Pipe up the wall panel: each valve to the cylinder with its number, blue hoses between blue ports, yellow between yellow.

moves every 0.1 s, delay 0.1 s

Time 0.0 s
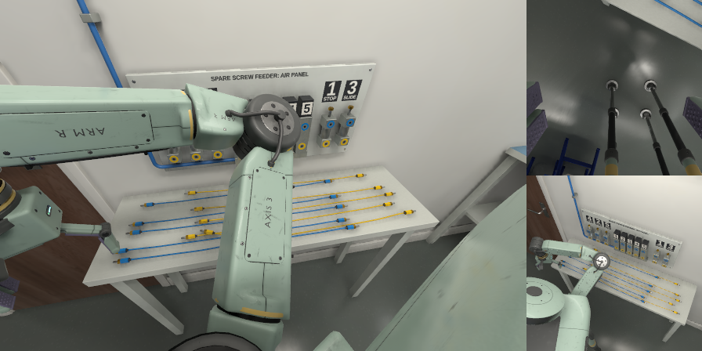C542 R423581284500600500583500556120e501543324 E466541

hold
R500497500
R500491500e500491500
R500485500e500484500
R500484500e500482500
R500490500e500489500
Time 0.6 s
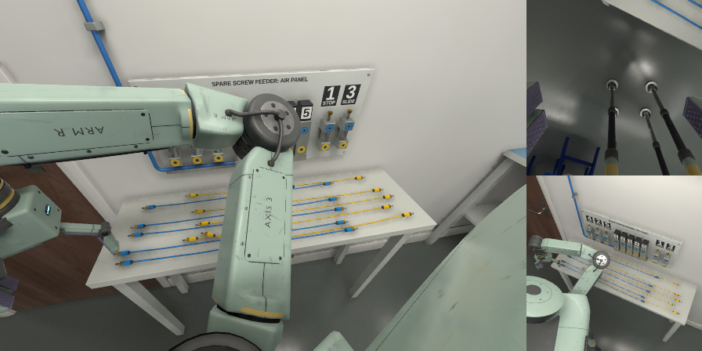C541 R423581284500600500583500556120e500543324 E466541

hold
hold
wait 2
B500500499
B499498492
B497494478
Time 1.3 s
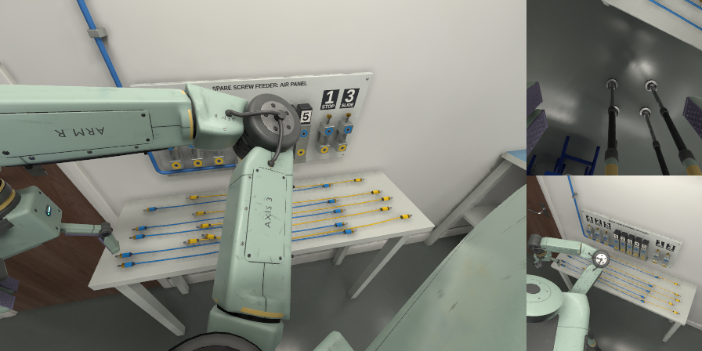C541 R423581284500600500583500556120e501543324 E466541

B494490460
B491486446
B489484436
B489482431
B489482430
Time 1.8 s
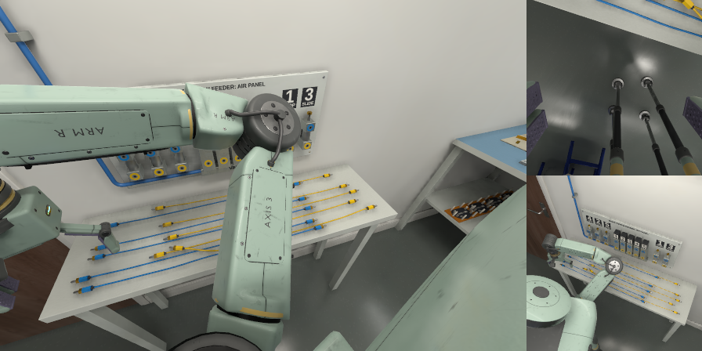C542 R423581284500600500583500556120e501543324 E466541

B489483433
B490485440
B492488451
B495493468
B498497484
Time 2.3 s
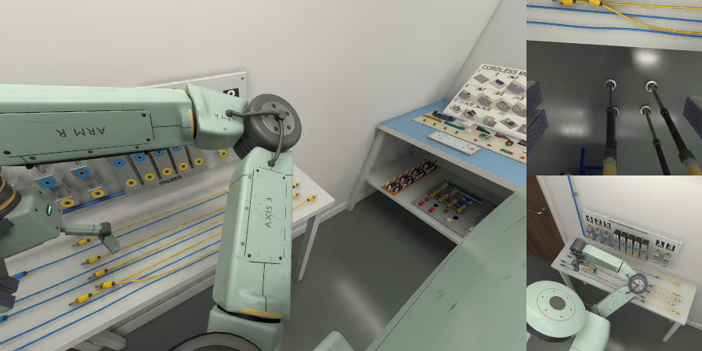C542 R423581284499600500583501556120e500543324 E466541

hold
hold
hold
hold
E501500
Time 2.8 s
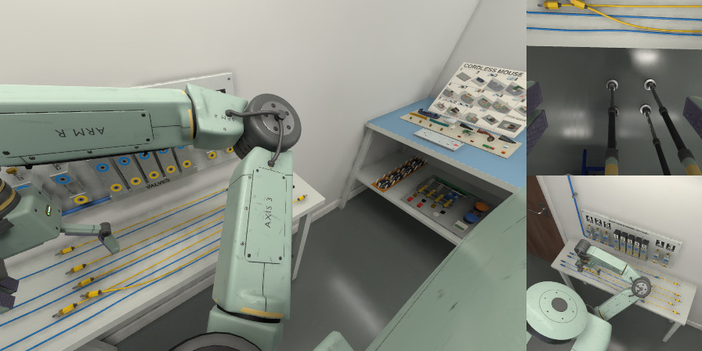C541 R423581284500600500583500556120e501543324 E466541

E514499
E542496
E576492
E604489
E612489
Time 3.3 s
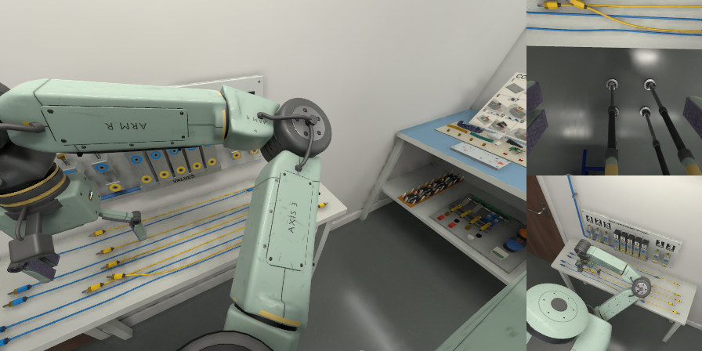C540 R434582296500600500591500540120e518543322 E476540

E598490
E566494
hold
hold
hold
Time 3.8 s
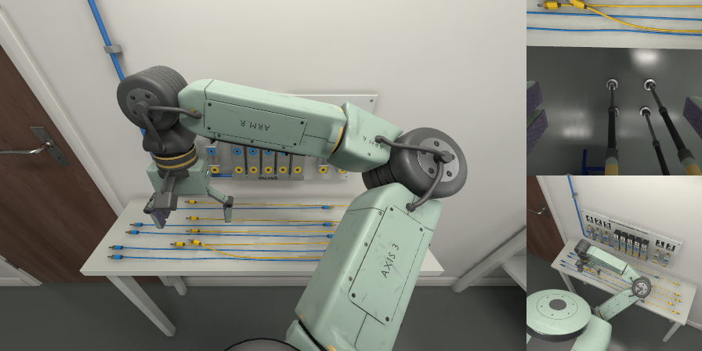C538 R466583317500600500600500501120e553544307 E500538

hold
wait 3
R499500499499500501500
R498501496498501502500e503499497
R497501491495503505500e507500494
R495500485492505508500e511501490
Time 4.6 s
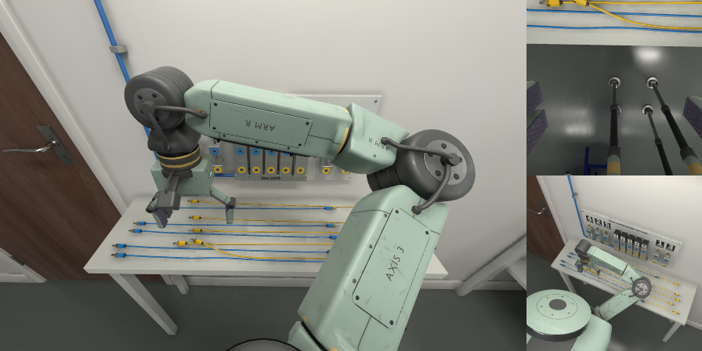C538 R466583316498600498600502499120e554544307 E500538

R492498481488507511500e514501487
R489496478485510514500e517501483
R485491475482513517500e520502480
R482485474480516519500e522502476
R479476475477519522500e524503472
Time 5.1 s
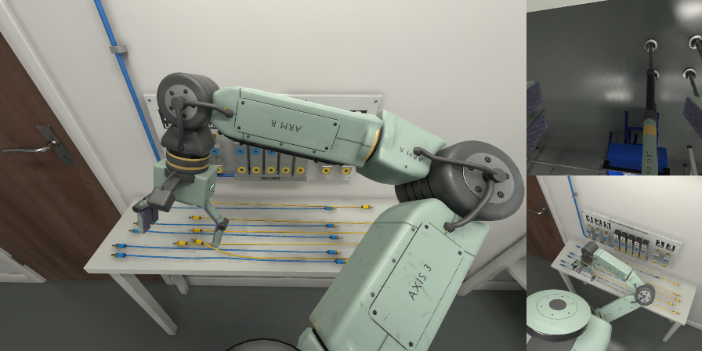C538 R461580305473594477595523480120e562544299 E500538

R476467479475523525500e525504467
R476458487473526526500e525504464
R478449497471530527500e525504460
R483442510469533528500e524505457
R490438525468535529500e521505455
